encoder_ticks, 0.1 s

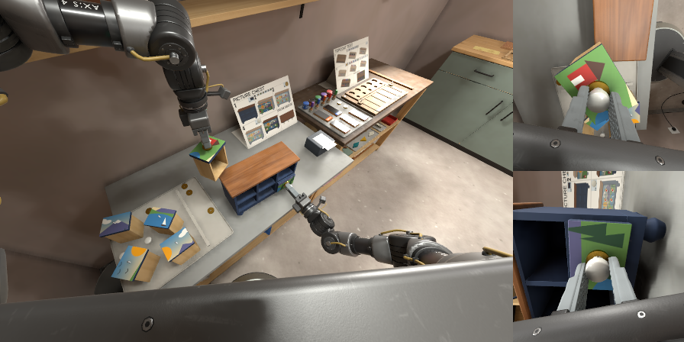R joints 21 32 -86 71 52 12 128, 531 -187 89, 87 49 0, 13 -23 -96, 27. L joints 116 13 -114 95 -70 23 95, 537 120 406, 0 0 -100, -97 -25 0, 26. Torso joints 909. Base. Camera 123 -5 796, 59 -5 -81, -8 -100 0
2285,2414,1073,2853,2639,2188,3499,27,3364,2201,753,3133,1249,2314,3129,26,909,0,0,2048

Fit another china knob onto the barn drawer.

2264,2416,1123,2865,2600,2203,3684,0,3367,2114,768,3065,1245,2345,3501,0,909,0,0,2048
